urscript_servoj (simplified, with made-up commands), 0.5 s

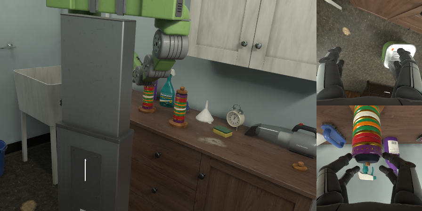R joints -42 49 2 51 111 87 123, 707 147 203, 75 -20 -63, 26 97 0, 69, tips 18 -47 146, 18 39 147, -18 33 146, -18 -33 146. L joints 45 -14 54 68 52 -137 97, 364 478 59, 0 0 -100, 0 -100 0, 126, tips 18 74 147, 18 -74 147, -18 -74 147, -18 74 147. Torso joints 735. Base. Camera -987 -583 646, 89 34 -31, 39 -92 9
right: servoj([-0.7337, 0.8602, 0.0296, 0.8921, 1.9460, 1.5234, 2.1525])
right: rq_move(114)
right: set_thumb([0.018, -0.047, 0.146])
right: set_index([0.018, 0.039, 0.147])
right: set_middle([-0.018, 0.033, 0.146])
right: set_ring([-0.018, -0.033, 0.146])
left: servoj([0.7796, -0.2461, 0.9471, 1.1792, 0.9089, -2.3992, 1.6998])
left: rq_move(0)
left: set_thumb([0.018, 0.074, 0.147])
left: set_index([0.018, -0.074, 0.147])
left: set_middle([-0.018, -0.074, 0.147])
left: set_ring([-0.018, 0.074, 0.147])
set_torso([0.735])
set_base([0.000, 0.000, 0.0000])

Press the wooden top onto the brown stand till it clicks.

right: servoj([-0.7429, 0.8324, 0.0481, 0.9268, 1.9347, 1.5547, 2.1291])
right: rq_move(88)
right: set_thumb([0.018, -0.050, 0.146])
right: set_index([0.018, 0.048, 0.147])
right: set_middle([-0.018, 0.048, 0.146])
right: set_ring([-0.018, -0.048, 0.146])
set_base([0.000, 0.000, -0.0001])
